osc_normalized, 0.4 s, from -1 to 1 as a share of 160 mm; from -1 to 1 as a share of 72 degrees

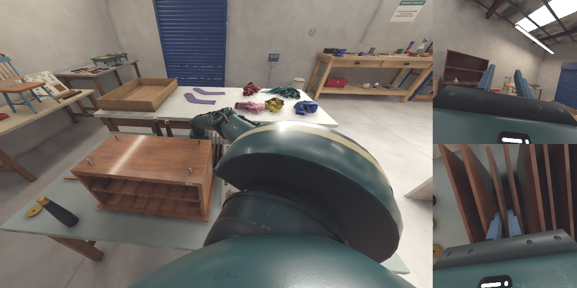R 512 -652 84, 15 -30 -94, -91 -42 -1, 15. L 521 260 667, 89 -9 45, -10 -100 0, 42. Base. Head -60 39. Camera 72 -74 662, 39 -68 -63, -87 -50 0

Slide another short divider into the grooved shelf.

[0.000, 0.001, -0.003, 0.000, 0.000, 0.000, 0.97, 0.000, 0.000, 0.000, 0.000, 0.000, 0.000, 0.24, 0.000, 0.000, 0.000, 0.000, 0.000]
